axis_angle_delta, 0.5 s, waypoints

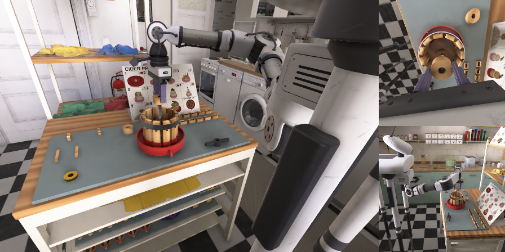R 677 181 226, 0 0 -100, 99 13 0, 49. Base. Camera 31 349 477, 79 -37 -49, -39 -92 5

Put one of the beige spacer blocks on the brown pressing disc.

position: 0.0 0.0 -6.8; rotation: 0.95 0.26 -0.19 0.1; gripper: 3.9
base: 0.0 0.0 0.0
